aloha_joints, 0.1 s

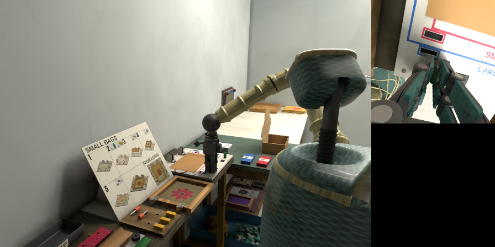R joints 148 37 27 119 -56 -58 29, 629 -243 24, 0 -1 -100, 31 -95 1, 11. Torso joints 461. Camera -182 784 595, 67 -70 -25, -72 -69 -1
[2.579, 0.650, 0.480, 2.076, -0.975, -1.019, 0.500, 0.10, 0.461]

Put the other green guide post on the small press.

[2.575, 0.659, 0.489, 2.076, -0.976, -1.027, 0.501, 0.26, 0.461]
